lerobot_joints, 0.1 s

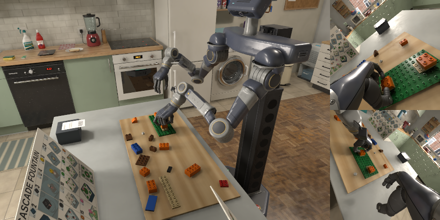R joints 81 48 -59 117 68 -95 -14, 401 -300 132, -1 0 -100, 87 50 -1, 50, tips 15 14 124, 24 79 126, 7 79 125, -10 40 66, -21 39 59. L joints 7 49 -74 95 12 -93 73, 473 -43 32, 1 -4 -100, -100 -5 -1, 16, tips 17 -25 106, 18 -67 108, 6 -45 63, -10 -43 56, -22 -41 51. Torso joints 566. Base. Camera 767 972 699, -25 -84 -47, -95 30 -3
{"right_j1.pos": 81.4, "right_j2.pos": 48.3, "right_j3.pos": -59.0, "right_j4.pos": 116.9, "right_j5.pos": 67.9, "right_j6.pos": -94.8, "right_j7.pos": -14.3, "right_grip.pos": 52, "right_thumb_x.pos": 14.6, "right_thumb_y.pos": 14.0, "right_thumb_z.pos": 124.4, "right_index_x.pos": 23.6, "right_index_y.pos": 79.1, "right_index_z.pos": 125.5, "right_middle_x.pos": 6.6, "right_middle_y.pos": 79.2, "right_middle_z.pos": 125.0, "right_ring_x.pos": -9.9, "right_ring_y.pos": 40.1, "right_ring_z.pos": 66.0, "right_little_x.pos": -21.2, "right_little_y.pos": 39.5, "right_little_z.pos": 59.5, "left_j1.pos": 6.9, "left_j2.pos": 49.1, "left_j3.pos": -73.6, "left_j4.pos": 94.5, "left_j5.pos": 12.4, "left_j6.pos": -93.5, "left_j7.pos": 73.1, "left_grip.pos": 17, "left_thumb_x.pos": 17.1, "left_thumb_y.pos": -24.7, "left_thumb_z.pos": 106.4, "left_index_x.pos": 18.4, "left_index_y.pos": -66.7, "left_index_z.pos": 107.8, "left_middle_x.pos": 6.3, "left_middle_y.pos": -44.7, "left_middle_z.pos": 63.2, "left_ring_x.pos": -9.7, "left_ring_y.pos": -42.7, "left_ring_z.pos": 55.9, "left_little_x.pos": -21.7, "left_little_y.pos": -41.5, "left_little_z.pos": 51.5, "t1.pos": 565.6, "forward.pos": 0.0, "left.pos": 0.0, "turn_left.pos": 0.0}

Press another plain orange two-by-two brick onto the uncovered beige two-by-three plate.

{"right_j1.pos": 81.1, "right_j2.pos": 48.5, "right_j3.pos": -58.9, "right_j4.pos": 116.6, "right_j5.pos": 68.0, "right_j6.pos": -94.7, "right_j7.pos": -14.2, "right_grip.pos": 53, "right_thumb_x.pos": 14.7, "right_thumb_y.pos": 14.4, "right_thumb_z.pos": 124.3, "right_index_x.pos": 23.6, "right_index_y.pos": 79.2, "right_index_z.pos": 125.5, "right_middle_x.pos": 6.7, "right_middle_y.pos": 79.4, "right_middle_z.pos": 125.0, "right_ring_x.pos": -9.9, "right_ring_y.pos": 40.2, "right_ring_z.pos": 65.2, "right_little_x.pos": -21.4, "right_little_y.pos": 39.5, "right_little_z.pos": 59.3, "left_j1.pos": 7.0, "left_j2.pos": 48.7, "left_j3.pos": -74.0, "left_j4.pos": 93.6, "left_j5.pos": 12.2, "left_j6.pos": -92.7, "left_j7.pos": 73.1, "left_grip.pos": 1, "left_thumb_x.pos": 18.2, "left_thumb_y.pos": -35.2, "left_thumb_z.pos": 102.9, "left_index_x.pos": 19.9, "left_index_y.pos": -54.8, "left_index_z.pos": 102.8, "left_middle_x.pos": 6.3, "left_middle_y.pos": -45.0, "left_middle_z.pos": 63.9, "left_ring_x.pos": -9.8, "left_ring_y.pos": -42.9, "left_ring_z.pos": 55.5, "left_little_x.pos": -21.7, "left_little_y.pos": -41.5, "left_little_z.pos": 50.5, "t1.pos": 564.8, "forward.pos": 0.0, "left.pos": 0.1, "turn_left.pos": 0.0}
